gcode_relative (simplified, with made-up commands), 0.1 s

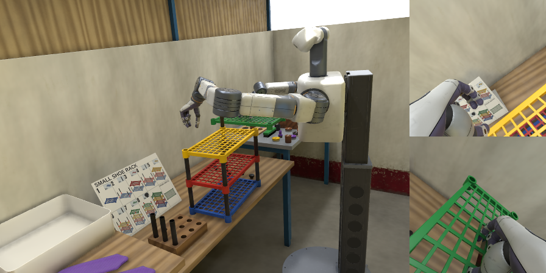R 486 -456 318, 0 0 -100, 96 -28 0, 33, tips 15 13 124, 16 76 125, 6 45 62, -10 42 56, -22 42 51. L 629 83 444, 0 -1 -100, -96 29 0, 35, tips 15 -22 124, 24 -71 126, 7 -72 125, -10 -40 66, -21 -39 60. Base. Camera 50 1474 848, 33 -89 -30, -94 -32 -10

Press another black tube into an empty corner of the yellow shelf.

T1 G91 G1 X-1.1 Y1.4 Z7.3 A0.0 B0.0 C0.0 S17.2
T2 G91 G1 X4.3 Y21.2 Z-9.6 A-0.1 B0.0 C2.4 S34.7
